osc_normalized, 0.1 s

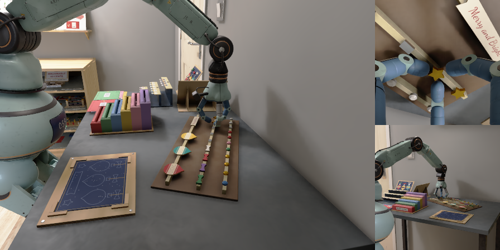R 592 -134 17, 0 0 -100, 7 100 0, 24, tips 0 -20 133, 17 10 133, -17 10 133. Base. Camera 349 -848 336, 18 90 -40, 98 -19 2

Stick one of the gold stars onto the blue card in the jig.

[0.000, 0.000, 0.000, 0.000, 0.000, 0.000, 0.77, 0.000, 0.008, -0.001, -0.009, -0.005, 0.000, 0.009, -0.006, 0.000, 0.000, 0.000, 0.000]
